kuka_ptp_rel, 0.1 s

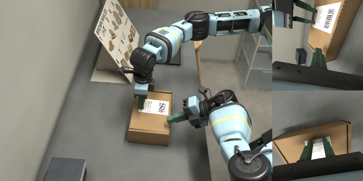R joints 112 7 -87 58 83 -89 59, 614 -43 83, 0 0 -100, -13 -99 0, 30. L joints 105 30 -102 128 12 -87 8, 512 65 103, 84 -13 -52, -52 6 -85, 0. Torso joints 399. Base. Camera 638 799 901, 0 -74 -67, -100 0 1

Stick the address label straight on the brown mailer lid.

R: PTP_REL {A1 -0.05, A2 0.01, A3 -0.02, A4 0.02, A5 -0.01, A6 0.03, A7 0.01}
R: GRIP(30.1)
L: PTP_REL {A1 -0.35, A2 1.09, A3 -0.47, A4 -0.54, A5 0.10, A6 1.75, A7 -0.15}
